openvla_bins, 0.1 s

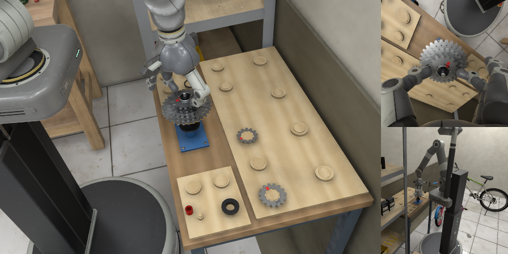R -16 -81 922, 13 66 74, -67 -49 56, 54, tips 0 -40 165, 30 99 174, 0 37 166, -30 100 174. Base. Camera 1567, -11 -68 -73

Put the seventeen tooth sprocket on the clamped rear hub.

127 125 125 126 127 129 100 128 128 128 128 138 121 128 129 128 128 127 129 128 128 128
